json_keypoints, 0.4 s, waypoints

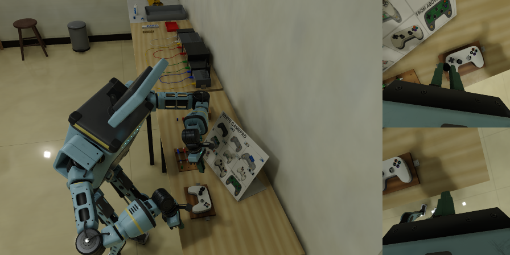R 512 -215 123, 31 17 -94, 49 -87 0, 0. L 486 110 156, 32 -1 -95, 1 -100 1, 17. Base. Camera 834 -958 1364, -28 72 -64, 93 38 2
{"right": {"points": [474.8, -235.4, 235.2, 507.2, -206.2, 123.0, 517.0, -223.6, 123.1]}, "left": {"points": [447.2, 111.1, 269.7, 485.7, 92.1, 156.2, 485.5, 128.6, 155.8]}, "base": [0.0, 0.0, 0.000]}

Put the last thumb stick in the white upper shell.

{"right": {"points": [475.0, -235.5, 235.6, 507.4, -206.1, 123.4, 517.2, -223.6, 123.4]}, "left": {"points": [480.2, 36.6, 245.2, 516.8, 14.7, 132.1, 521.2, 44.0, 131.7]}, "base": [0.2, -0.1, 0.000]}
